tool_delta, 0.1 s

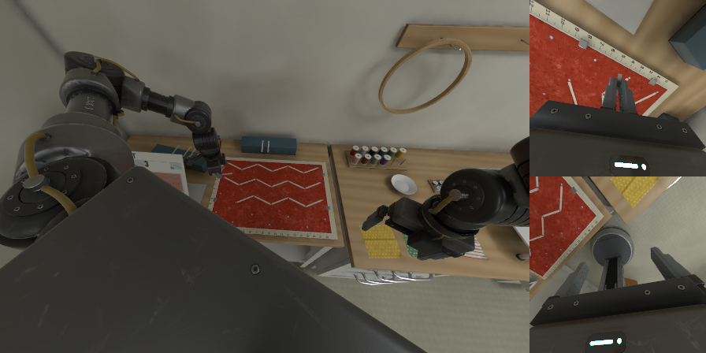R 292 411 105, 0 100 0, 85 0 -53, 110. L -199 632 436, 0 100 0, -20 0 98, 6. Base. Head 32 56. Camera 1519, 0 83 56, 100 0 0

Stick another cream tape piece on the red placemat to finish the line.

R500500500 L497471508500500537501
